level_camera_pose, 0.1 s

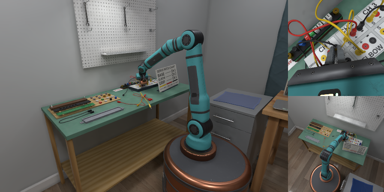R -42 447 1644, -15 80 59, 97 0 24, 10. Base. Camera 1252, -1 34 94, 100 2 0
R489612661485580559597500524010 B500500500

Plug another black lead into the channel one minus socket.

R490615661486581558597500524000
